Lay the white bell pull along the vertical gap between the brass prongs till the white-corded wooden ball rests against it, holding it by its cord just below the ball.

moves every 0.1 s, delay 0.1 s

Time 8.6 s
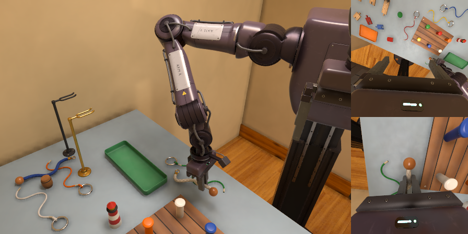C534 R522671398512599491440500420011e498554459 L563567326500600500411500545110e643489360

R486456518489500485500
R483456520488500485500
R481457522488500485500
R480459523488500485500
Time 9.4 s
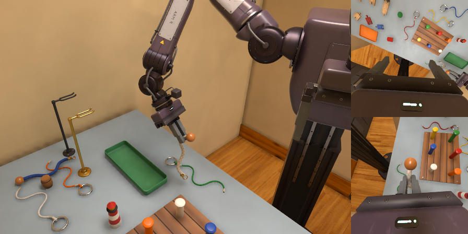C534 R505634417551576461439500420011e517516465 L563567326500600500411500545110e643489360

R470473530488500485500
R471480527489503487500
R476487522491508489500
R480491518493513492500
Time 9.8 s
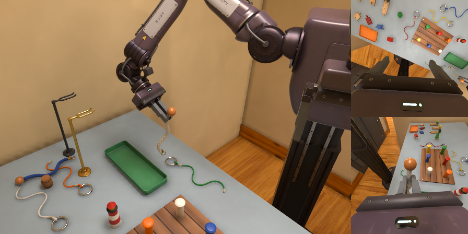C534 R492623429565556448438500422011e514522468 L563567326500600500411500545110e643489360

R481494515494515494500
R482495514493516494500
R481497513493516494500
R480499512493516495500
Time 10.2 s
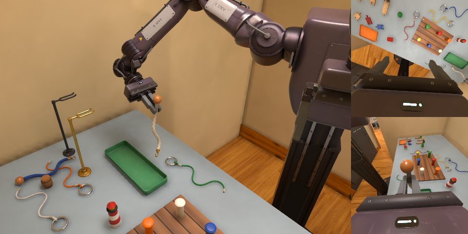C534 R483620437557542429422500437011e517534480 L563566326500600500411500545110e644489360

R480500511492516496500
R480500512492516496500
R479500512492515496500
R479501511492515497500
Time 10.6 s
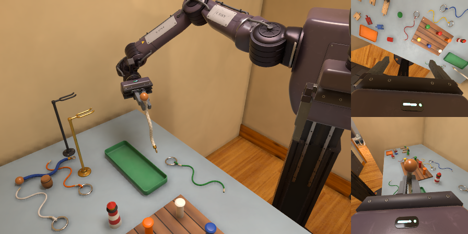C534 R473620442540529413409500458011e521548488 L563567326500600500411500545110e643489360

R479502509492516498500
R478502509492517498500
R478503509491516499500
R478503508491516500500
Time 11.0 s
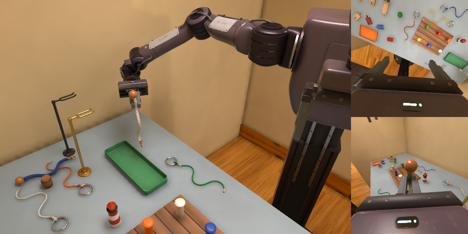C534 R463621446518516403402501482011e525562492 L563567326500600500411500545110e643489360

R477503507491516500500
R476504507493517500500
R475504506495517500500
R476504506497517500500
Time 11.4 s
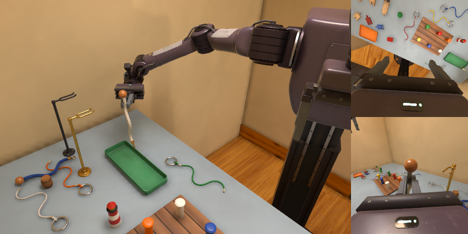C534 R451623450494502400400500506011e530576492 L563567326500600500411500545110e643489360

R477504505499516500500
R479504504500515501500
R482503503500513501500
R486502502500510500500
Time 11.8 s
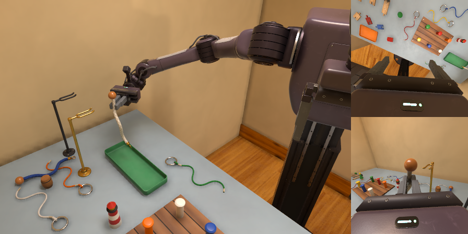C534 R440626452470500405405500530011e534585491 L563567326500600500411500545110e643489360

R489501501500508500500
R493501501500505500500
R496500501500503500500
R498499500
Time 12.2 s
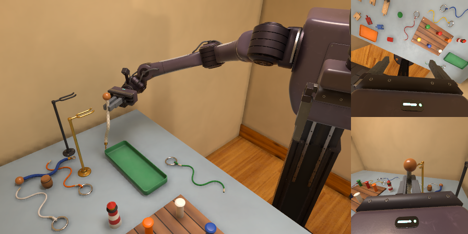C534 R435627452458500409409500542011e537590490 L563567326500600500411500545110e643489360

hold
hold
hold
hold
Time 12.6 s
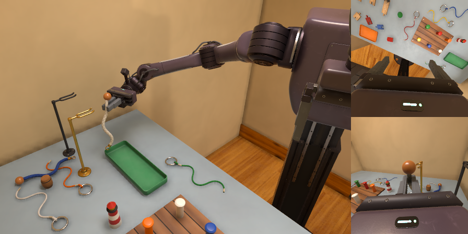C534 R434627452457499410410500543011e536590490 L563567326500600500411500545110e643489360

hold
R502498501
hold
R502498500
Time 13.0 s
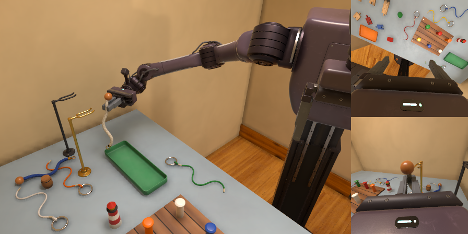C534 R434627452457500410410500543011e536590490 L563567326500600500411500545110e643489360

hold
hold
hold
hold
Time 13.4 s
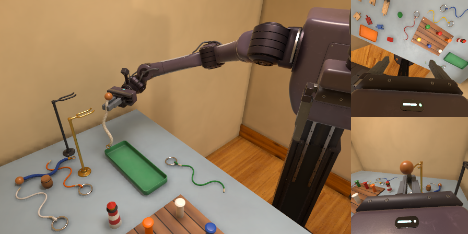C534 R434627452457500410410500543011e537590490 L563567326500600500411500545110e643489360

hold
hold
hold
hold
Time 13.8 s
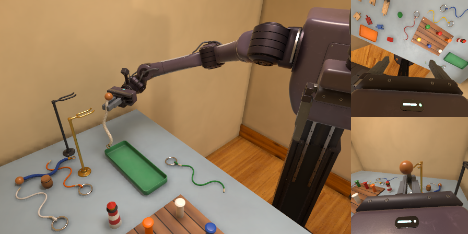C534 R434627452457500410410500543011e537590490 L563567326500600500411500545110e643489360

hold
hold
hold
hold
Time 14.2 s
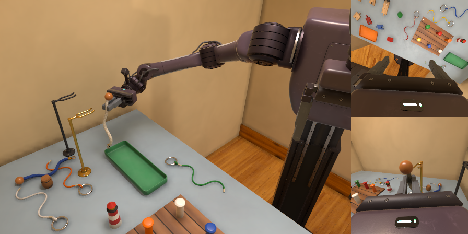C534 R434627452457500410410500543011e537590490 L563567326500600500411500545110e643489360

hold
hold
hold
hold
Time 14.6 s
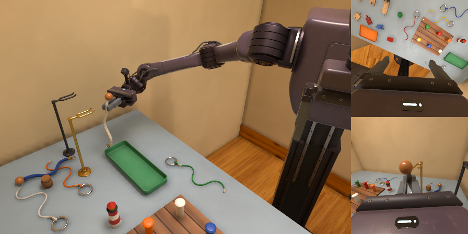C534 R434627452457500410410500543011e537590490 L563567326500600500411500545110e643489360

hold
hold
hold
hold
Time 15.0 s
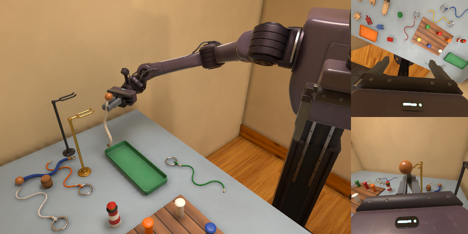C534 R434627452457500410410500543011e537590490 L563567326500600500411500545110e643489360

hold
hold
hold
hold
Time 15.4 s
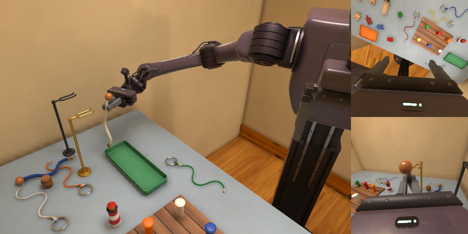C534 R434627452457500410410500543011e537590490 L563567326500600500411500545110e643489360

hold
hold
hold
hold
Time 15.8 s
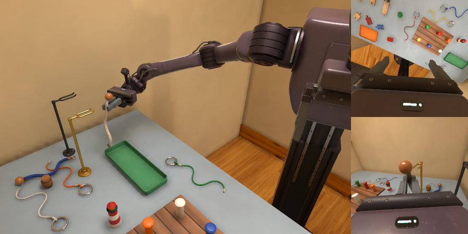C534 R434627452457500410410500543011e537590490 L563567326500600500411500545110e643489360

hold
hold
hold
hold
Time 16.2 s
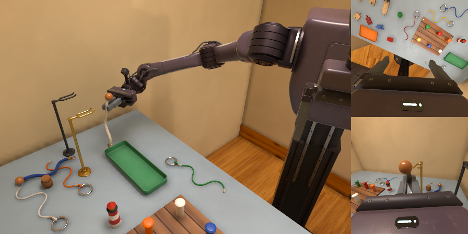C534 R434627452457500410410500543011e537590490 L563567326500600500411500545110e643489360

hold
R496500495
R490501488501500500500
R486500484
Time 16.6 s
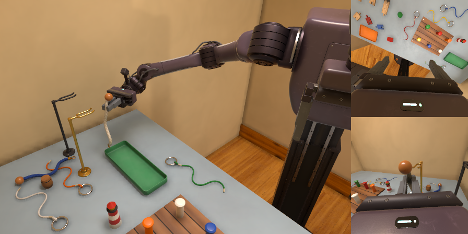C534 R434627452457500410410500543011e536590490 L563567326500600500411500545110e643489360

R485500484
R486499486
R489499489
R490499490
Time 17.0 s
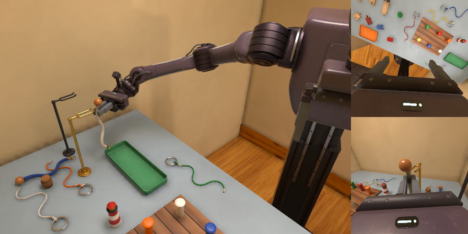C534 R426628444457500410410500543011e529591486 L563567326500600500411500545110e643489360

R490499490
R490500490
R490501489
R490502490
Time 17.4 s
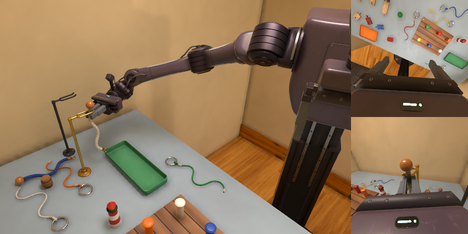C534 R420628440457500410410500543011e524591482 L563566326500600500411500545110e644489360

R491502491
R495503494
R499503498
hold
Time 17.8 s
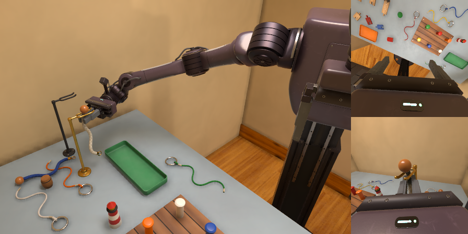C534 R416630436457500410410500543011e519592478 L563567326500600500411500545110e644489360

R502499500
hold
hold
hold
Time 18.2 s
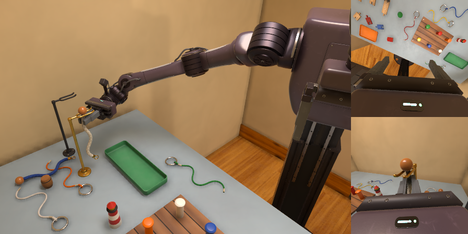C534 R416631436457500410410500543011e519592477 L563566326500600500411500545110e644489360

hold
hold
R502498500500500501530
hold
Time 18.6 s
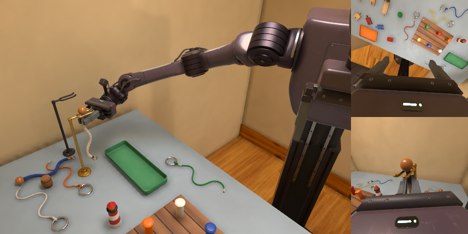C534 R416631436457500410410500543011e519592477 L563567326500600500411500545110e644489360

hold
hold
hold
hold
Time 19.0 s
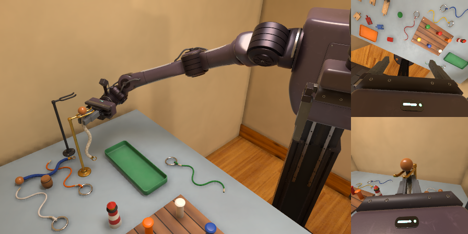C534 R416631436457500410410499543018e519592477 L563567326500600500411500545110e644489360

hold
hold
R503499501500500500529
R507499510
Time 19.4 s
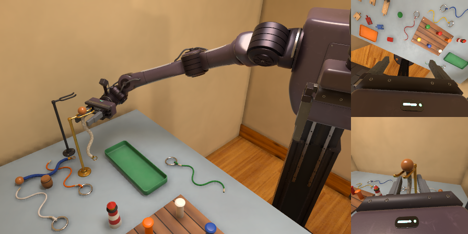C534 R416631436457500410410499543041e519592477 L563567326500600500411500545110e644489360

R512498522
R519498535
R523498544
R522498542
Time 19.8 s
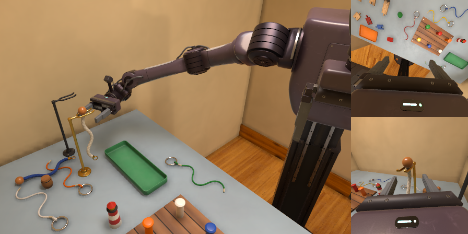C534 R420631445457500410410499543070e522590480 L563567326500600500411500545110e644489360

R518498533
R512499520
R506499507
hold
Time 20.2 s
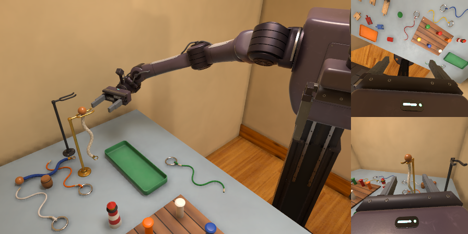C534 R427631460457500410410500543070e525588484 L563566326500600500411500545110e643489360

hold
hold
hold
hold
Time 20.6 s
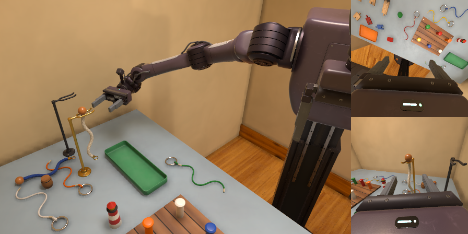C534 R427631460457500410410500543070e525588484 L563567326500600500411500545110e643489360

hold
hold
hold
hold
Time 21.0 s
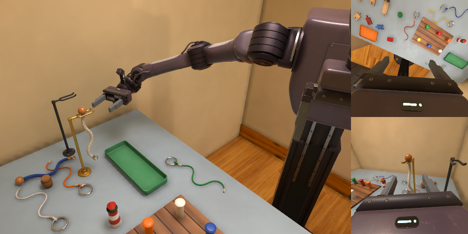C534 R427631460457500410410500543070e525588484 L563567326500600500411500545110e643489360

hold
hold
hold
hold
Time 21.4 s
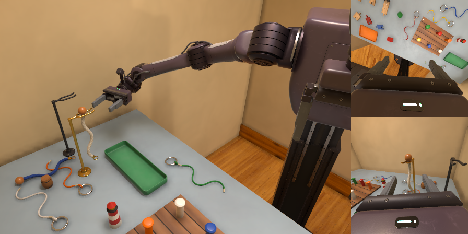C534 R427631460457500410410500543070e525588484 L563567326500600500411500545110e643489360

done
